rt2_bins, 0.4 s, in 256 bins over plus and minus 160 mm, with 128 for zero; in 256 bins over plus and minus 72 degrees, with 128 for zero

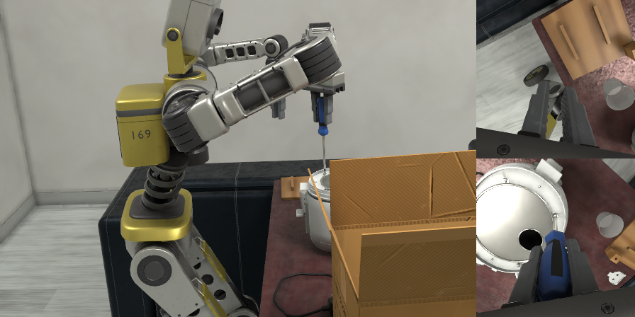R 374 41 325, 1 1 -100, -66 75 0, 24. L 291 391 243, -1 0 -100, 69 -73 0, 15. Base. Camera 128 -1618 817, 1 94 -33, 100 -4 -7

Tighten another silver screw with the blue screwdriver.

0 130 127 128 129 128 214 255 128 128 128 128 128 128 221 128 128 128
